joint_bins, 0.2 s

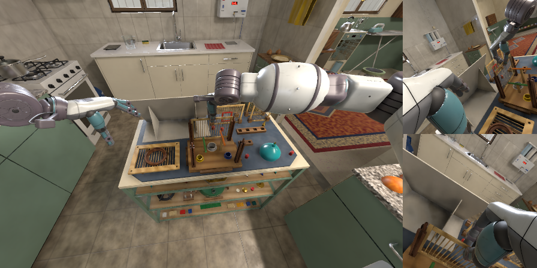R joints 112 55 -91 122 47 -80 81, 702 -192 212, 4 -1 -100, 99 -16 4, 1, tips 21 45 153, 30 66 155, 6 67 154. L joints 115 72 -90 122 90 -36 10, 647 181 280, 8 -29 -95, -72 65 -25, 119, tips 21 14 152, 30 -130 154, 6 -130 154. Torso joints 450. Base. Head -14 46. Camera 210 -19 628, 68 -16 -72, -24 -97 0

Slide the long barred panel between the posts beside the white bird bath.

122 127 127 127 121 131 130 0 128 128 128 128 128 128 128 128 128 128 128 128 128 128 128 128 255 128 128 128 128 128 128 128 128 128 128 128 128 128 128 128
